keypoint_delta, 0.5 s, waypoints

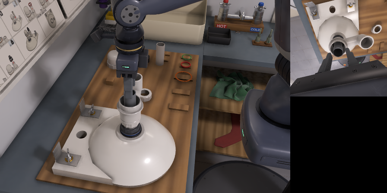R -31 474 590, 0 100 1, 9 -1 100, 42. Base. Camera 1494, 1 65 76, 100 -2 0

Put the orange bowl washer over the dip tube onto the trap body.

R539473568500499500500499500 B500500500
